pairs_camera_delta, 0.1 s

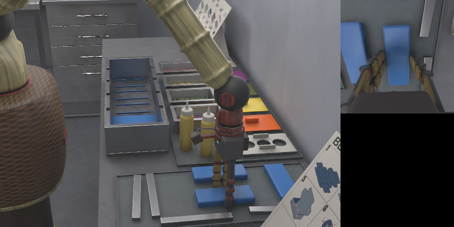R 141 199 1157, 0 88 47, 14 46 -88, 60. Base. Camera 749, 1 -88 -47

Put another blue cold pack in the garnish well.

position x=+0 y=+0 z=+0 grip=-10 | base forward=+0 left=+0 turn_left=+0.0
